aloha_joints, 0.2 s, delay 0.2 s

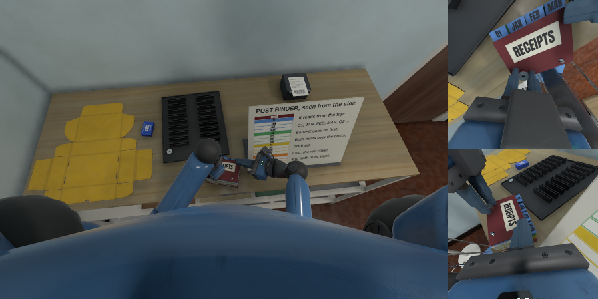R joints 7 -20 105 61 -74 93, 375 -62 89, 33 81 -49, 93 -38 0, 0. L joints -34 -8 116 0 -108 -8, 324 48 89, 0 0 -100, -68 -74 0, 22. Torso joints 752. Base. Head 0 66. Camera 88 0 854, 41 0 -91, 0 -100 0
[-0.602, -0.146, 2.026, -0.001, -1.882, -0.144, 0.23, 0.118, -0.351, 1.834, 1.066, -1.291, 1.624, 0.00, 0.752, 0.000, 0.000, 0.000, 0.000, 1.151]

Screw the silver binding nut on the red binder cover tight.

[-0.605, -0.144, 2.024, -0.003, -1.881, -1.059, 0.00, 0.114, -0.349, 1.828, 1.056, -1.289, 1.629, 0.00, 0.751, 0.000, 0.000, 0.000, 0.000, 1.151]
